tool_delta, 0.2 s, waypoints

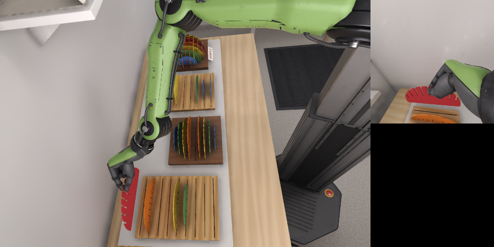R -274 621 187, -11 78 -62, -98 1 19, 0, tips 15 41 124, 16 53 125, 6 44 67, -10 42 59. Base. Camera 843, -13 84 53, 99 15 0

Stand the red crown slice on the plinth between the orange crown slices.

R501500496500500500500t501507498i501493498m500500500r500500500 B500500500
